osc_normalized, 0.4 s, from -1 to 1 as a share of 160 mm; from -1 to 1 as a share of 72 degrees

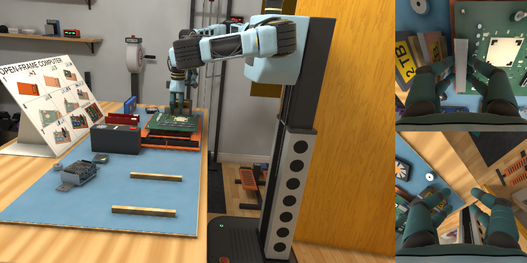R 376 -286 143, -3 2 -100, -63 -78 0, 34, tips 19 -25 131, 19 25 131, -19 25 131, -19 -25 131. L 402 -71 59, 0 -3 -100, 1 100 -3, 18, tips 19 17 130, 19 -17 132, -19 -17 132, -19 17 131. Base. Camera 292 1103 396, 1 -94 -35, -100 -3 6

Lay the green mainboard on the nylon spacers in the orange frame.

[-0.285, 0.466, -0.020, 0.026, 0.049, 0.166, 0.38, 0.000, 0.000, 0.000, 0.000, 0.000, 0.000, 0.000, 0.000, 0.000, 0.000, 0.000, 0.000, -0.001, 0.033, 0.120, 0.000, 0.000, 0.000, 0.64, 0.000, 0.000, 0.000, 0.000, 0.000, 0.000, 0.000, 0.000, 0.000, 0.000, 0.000, 0.000, 0.000, 0.000, 0.000]
